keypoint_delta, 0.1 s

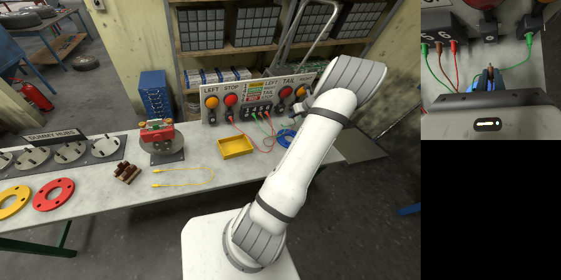R 457 557 666, -10 88 46, 98 0 21, 13. Base. Head -10 49. Camera 654, 0 75 66, 100 0 0

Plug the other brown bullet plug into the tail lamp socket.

R496520529513501503488501498 B500500500
